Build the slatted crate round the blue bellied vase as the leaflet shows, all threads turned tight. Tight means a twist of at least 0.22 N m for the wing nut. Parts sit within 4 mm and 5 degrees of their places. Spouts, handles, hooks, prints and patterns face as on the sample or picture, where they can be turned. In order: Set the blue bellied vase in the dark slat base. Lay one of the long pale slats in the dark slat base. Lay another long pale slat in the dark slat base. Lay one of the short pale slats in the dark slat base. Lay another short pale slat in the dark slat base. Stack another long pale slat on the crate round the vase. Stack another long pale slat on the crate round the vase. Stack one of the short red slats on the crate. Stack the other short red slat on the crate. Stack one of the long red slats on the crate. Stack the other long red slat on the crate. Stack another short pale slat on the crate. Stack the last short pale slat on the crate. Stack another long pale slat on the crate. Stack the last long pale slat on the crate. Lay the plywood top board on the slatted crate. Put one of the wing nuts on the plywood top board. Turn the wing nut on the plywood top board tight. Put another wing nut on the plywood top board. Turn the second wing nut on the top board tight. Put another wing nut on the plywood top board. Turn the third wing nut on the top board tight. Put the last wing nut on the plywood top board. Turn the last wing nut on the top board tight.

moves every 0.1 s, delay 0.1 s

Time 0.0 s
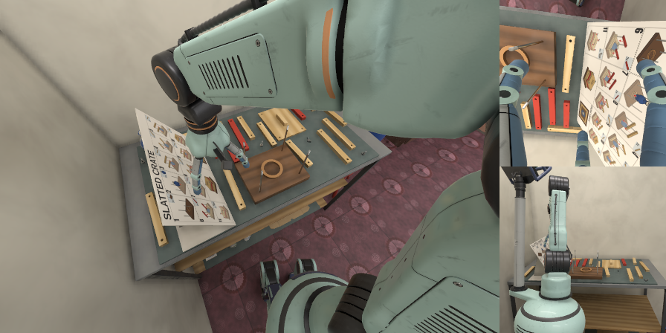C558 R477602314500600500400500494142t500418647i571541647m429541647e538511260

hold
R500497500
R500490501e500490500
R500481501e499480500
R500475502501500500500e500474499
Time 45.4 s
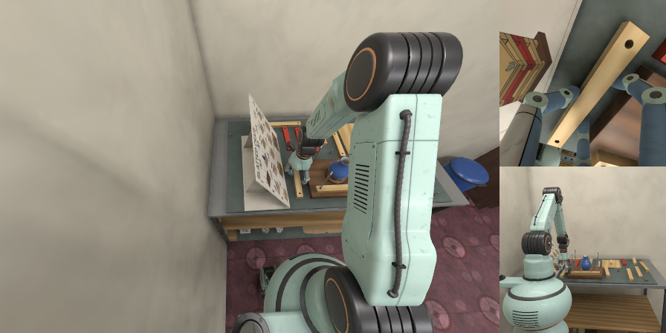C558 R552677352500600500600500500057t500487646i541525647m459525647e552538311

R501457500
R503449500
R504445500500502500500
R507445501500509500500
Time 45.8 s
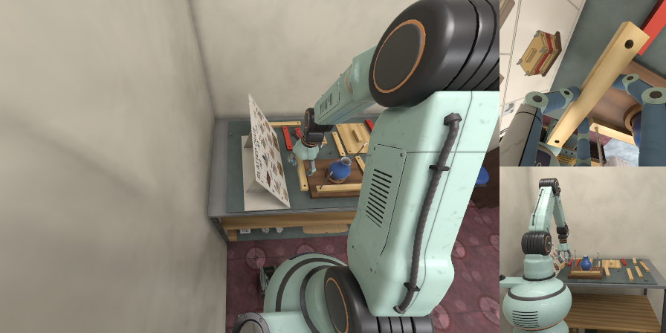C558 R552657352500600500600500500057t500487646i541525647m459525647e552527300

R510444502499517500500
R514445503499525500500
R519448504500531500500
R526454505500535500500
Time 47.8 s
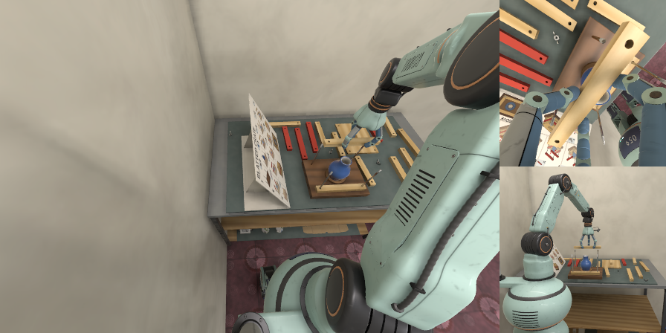C558 R599631363501600499505499400057t500487646i541525647m459525647e570524293

R493504510
R496505506
R499506502
R500507500
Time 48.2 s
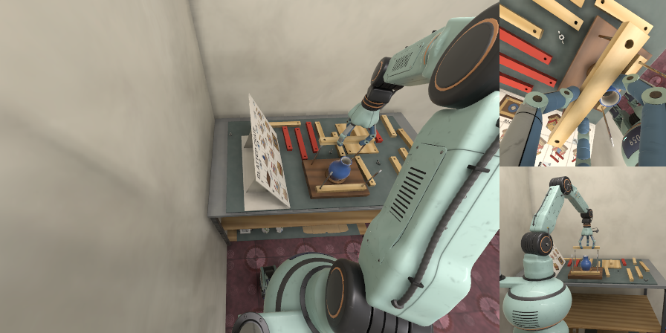C558 R597633367501600498505498400057t500487646i541525647m459525647e570527297

R500508500
R500508500
R500507500
hold
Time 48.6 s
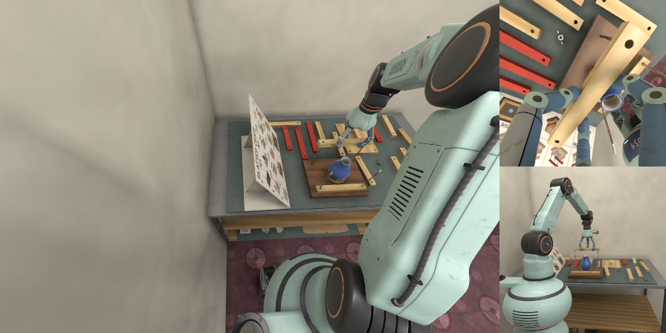C558 R597637367500600498505498400057t500487646i541525647m459525647e571528298

R501501500
hold
R500500500
R500502500
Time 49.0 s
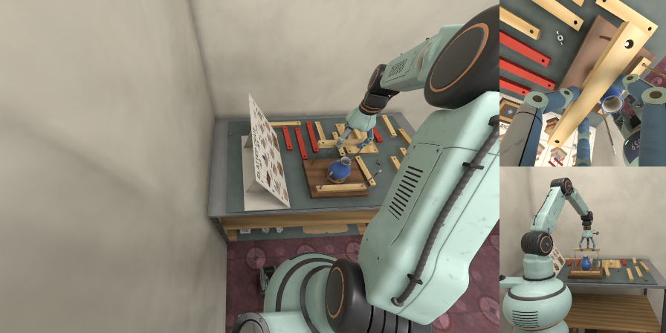C558 R597637367500600498506498400057t500487646i541525647m459525647e571528299

R500511500
R500521500
R500528500
R500530500
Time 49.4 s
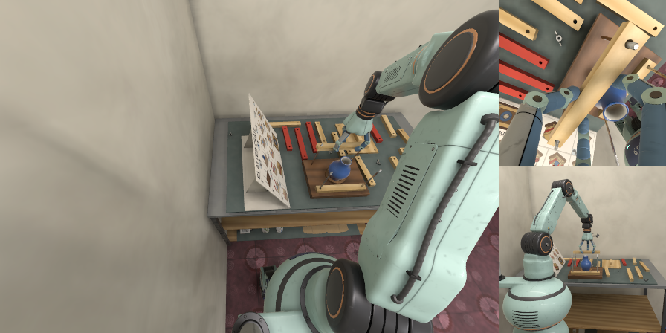C558 R597644367500600498505498400057t500487646i541525647m459525647e571530301

R500531500
R500531500
R500530500
R500530500
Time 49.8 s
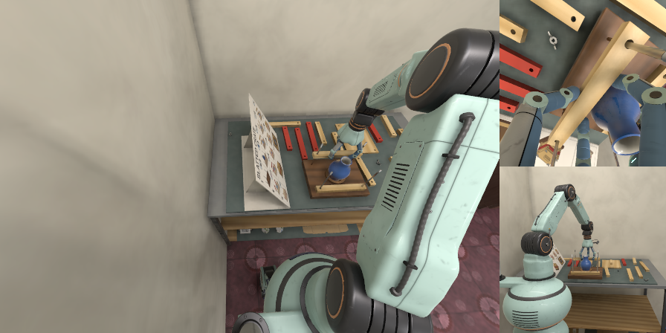C558 R597658367500600498505497400057t500487646i541525647m459525647e573536306

R500529500
R500526500
R500520500
R500514500500500501500
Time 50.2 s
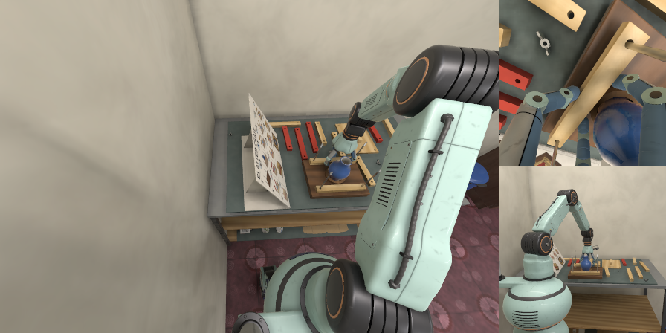C558 R597670366500600497506497400057t500487646i541525647m459525647e575543311

R500507500
R500502500500500500500
hold
hold
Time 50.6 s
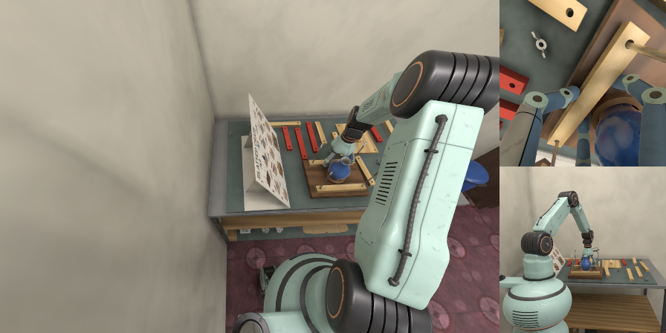C558 R597672367500600497506497400057t500487646i541525647m459525647e576545313

Rt500496499i507504500m493504500
hold
Ri507504500m493504500
Rt500495500i507504499m493504499
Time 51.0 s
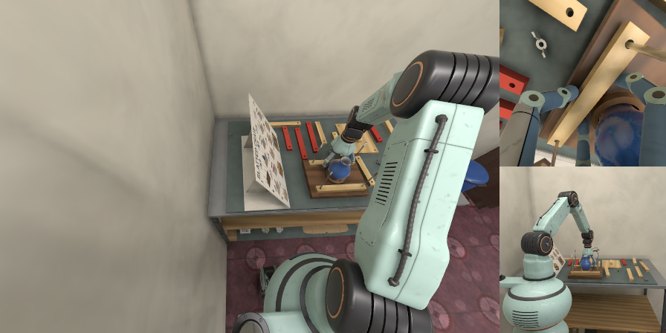C558 R597672367500600497506497400067t500484645i546528647m453528647e576545313

Rt500496501i504501499m496501499
Ri502500499m498500499
hold
Rt500499501m501499500
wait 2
R500487500
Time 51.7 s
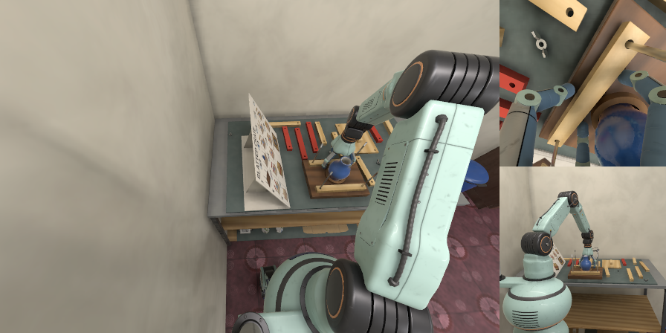C558 R597672367500600497506497400075t500479646i550529646m450529646e576545313

R500474500
R500465499
R500462499
R500457500
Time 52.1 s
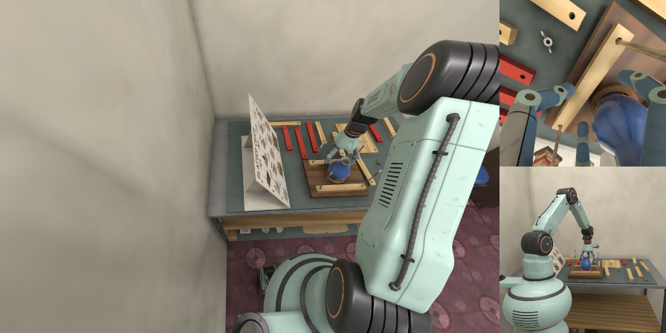C558 R597663366500600498506498400075t500479647i550529646m450529646e575539309

R500453500500499500500
R499448500499492500500
R499444499499484500500
R501445498499474500500
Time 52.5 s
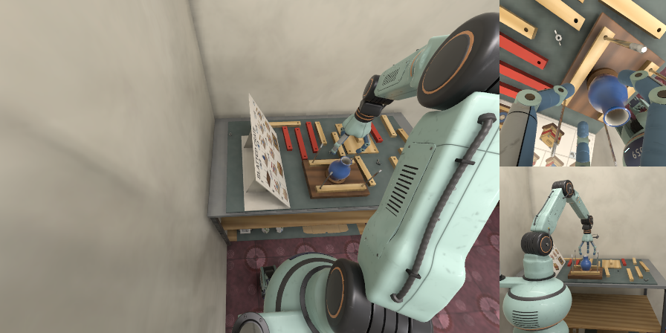C558 R597642366500600498511498401075t500479647i550529646m450529646e571530300

R503449497499465500500
R507456497498461499500
R511465496498461499500
R514472495499460499500
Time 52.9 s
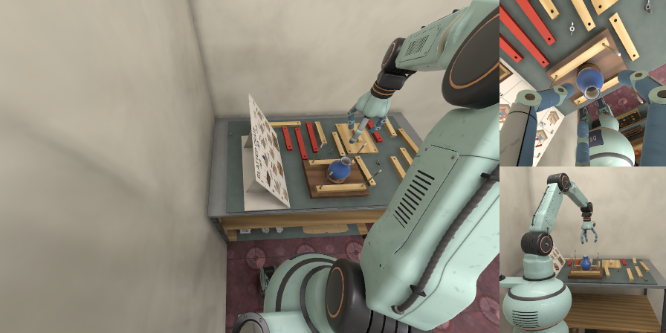C558 R598619365502600497556496417075t500479647i550529646m450529646e569523292

R516478495499460499500
R518484495499460499500
R520489495499460499500
R520494494499461499500
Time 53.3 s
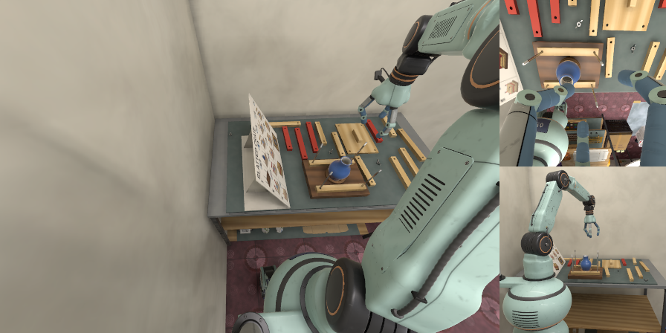C558 R605609363505600498593495464075t500479647i550529646m450529646e569520288

R521498494500460499500
R521502495500460499500
R522505495500460498500
R521509495500461498500
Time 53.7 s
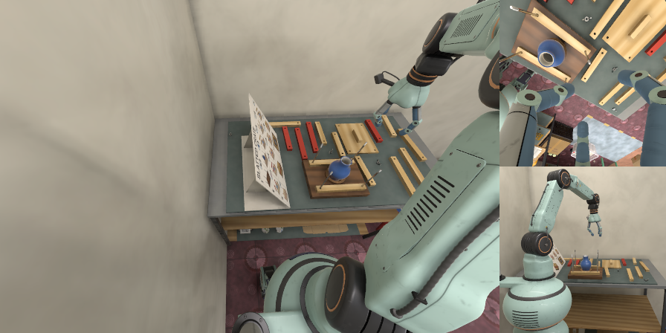C558 R614608361506600502597493524075t500479647i550529646m450529646e572520286

R520512496500460499500
R520515496500460499500
R519518496501460499500
R517521497501460499500
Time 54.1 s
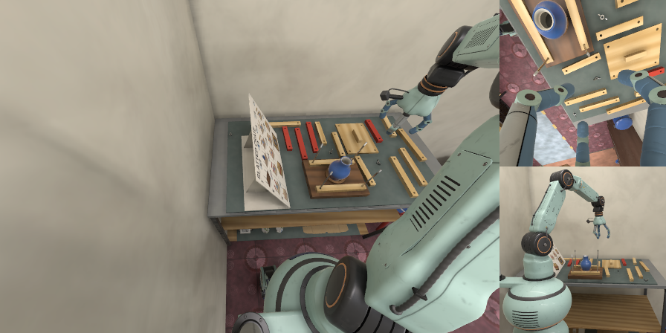C558 R624613359506600506566492575075t500479647i550529646m450529646e576521286

R516523497500460499500
R514525498501460500500
R512528498501460500500
R510530499501460499500
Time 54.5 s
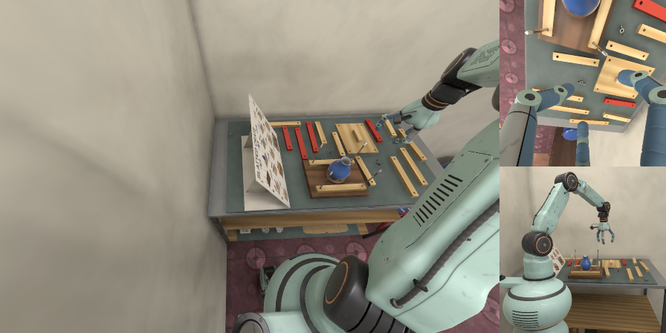C558 R630623358501600509512491599075t500479647i550529646m450529646e582524288

R508530500501460500500
R507531500501460500500
R506533500501460500500
R504534500500461500500
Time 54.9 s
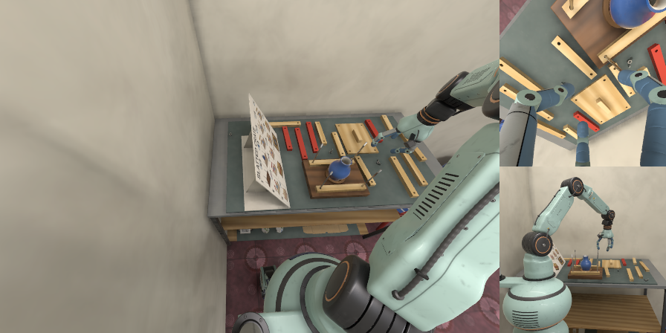C558 R634636357495599510453489588075t500479647i550529646m450529646e589531293

R504536501500460500500
R504537502501460501500
R503537502501461501500
R503538501500462500500
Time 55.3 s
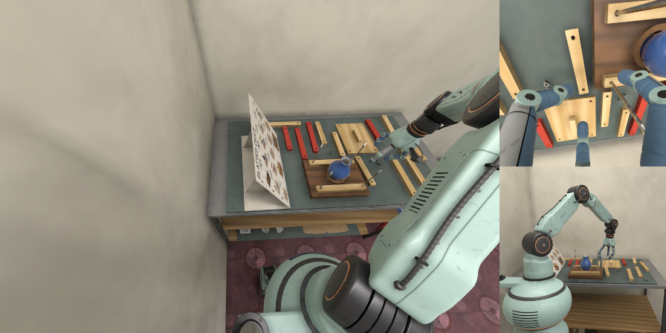C558 R636652358489599506412488545075t500479647i550529646m450529646e596541299

R503538501500464500500
R503534501500471500500
R502528501500480500500
R501516500500490500500
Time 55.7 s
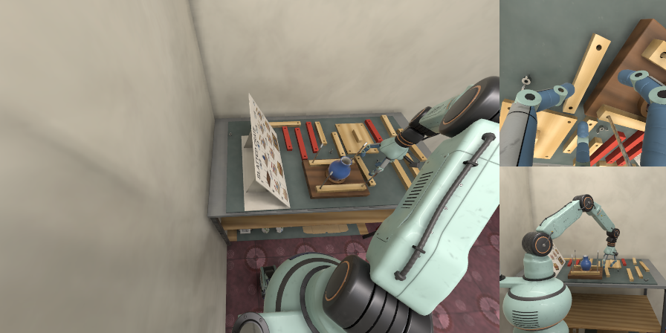C558 R637668358487599499401486495075t500479647i550529646m450529646e601553306

R500505500501497500500
R500500499
R500499499500500500500
hold
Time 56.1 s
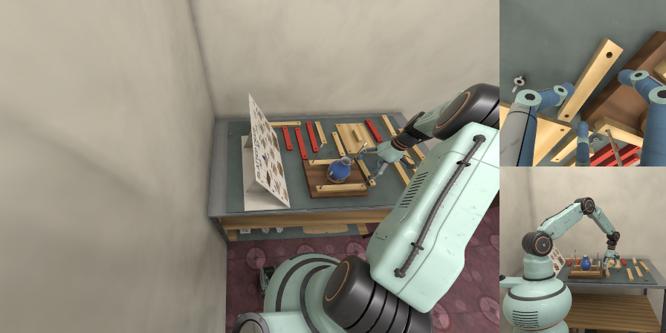C558 R637672358486599498402486486075t500479647i550529646m450529646e602556307

R500500501
R500502500
R499508500
R499515501
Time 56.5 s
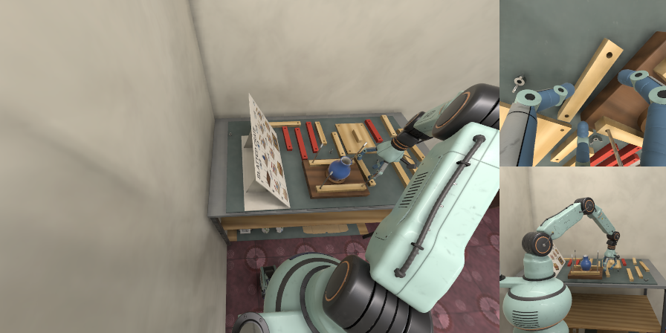C558 R637673358486599498402486486075t500479647i550529646m450529646e602556307

R499517501
R499515500
R500508500
hold
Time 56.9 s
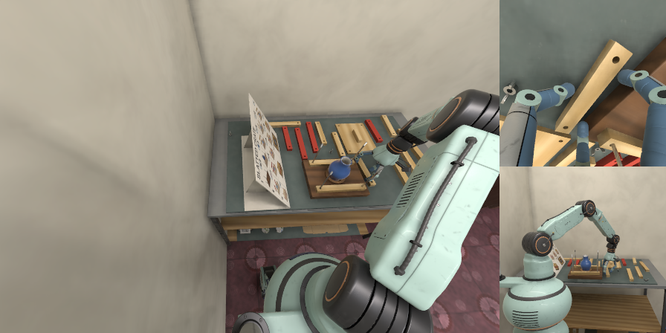C558 R637679358486599498402486486075t500479647i550529646m450529646e603560309

hold
Rt500504501i493496500m507496500
Rt500508498
Rt500508498i493496500m507496500
Rt500510496i494497500m506497500
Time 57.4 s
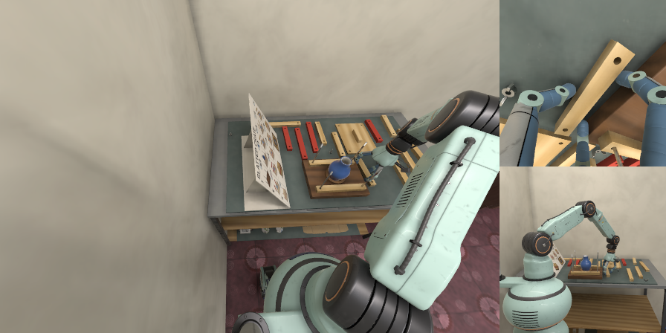C558 R637680358486599498402486486066t500482647i546527646m454526647e603560309

Rt500508497i495497500m505497500
Ri496496501m505496501
Rm503496500
Rt500505498i498495500
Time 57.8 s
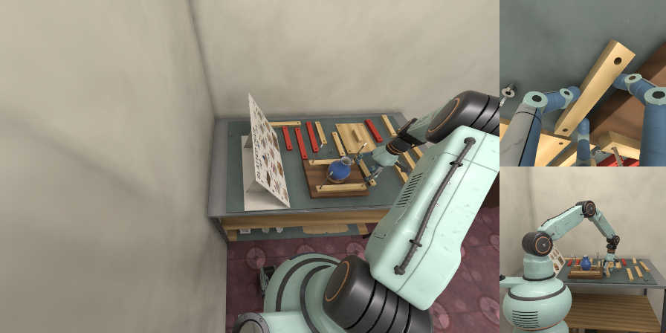C558 R637680358486599498402486486058t500488645i542526647m458526647e603560309

Ri499495500m501496500
Ri500496500
Rm500496500
hold
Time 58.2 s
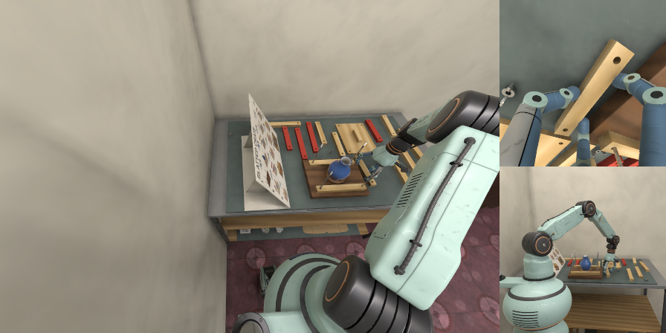C558 R637680358486599498402486486058t500487645i542526647m458526647e603560309

R500499500
R500489500
R500476500
R499462499500501500500
R498453498
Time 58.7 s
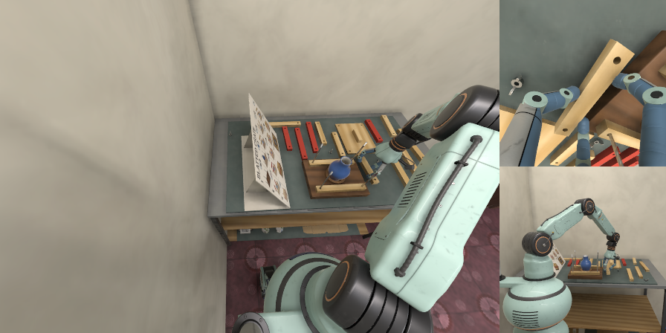C558 R637672358486599498402486486058t500487645i542526647m458526647e602557308

R497445498500502500500
R495441498500502500500
R492439496500502500500
R488441494499503500500
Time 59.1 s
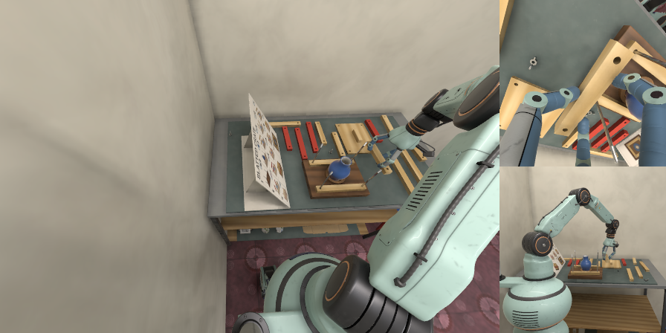C558 R635648357487599499401487489058t500487645i542526647m458526647e596543301

R481443490499503500500
R474452485500502501500
R466474481500502501500
R461496479
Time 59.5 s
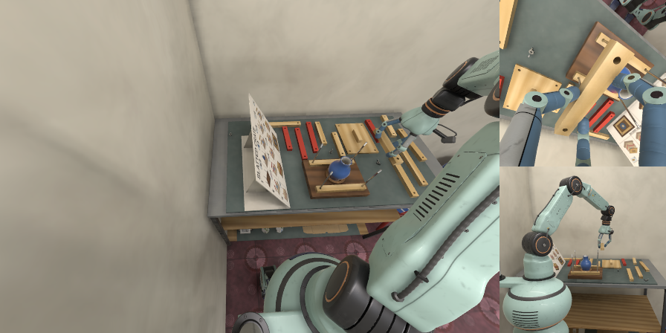C558 R626625352487599500401487493058t500487645i542526647m458526647e587528291

R470512484500501500500
R484517491
R493513497
hold
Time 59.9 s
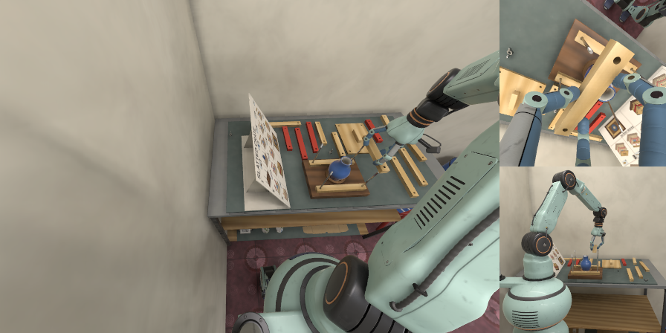C558 R615630346487599500401487494058t500487645i542526647m458526647e579522286

hold
hold
R506502503499500501500
R510504506
R512505507
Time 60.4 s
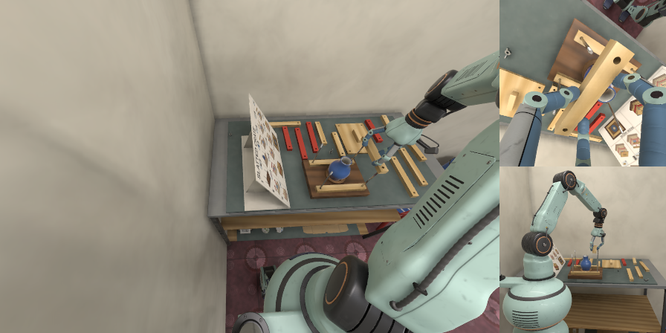C558 R615631347487599500401487494058t500487645i542526647m458526647e580523287

R510504506
R506505504
R502506502
R500507500
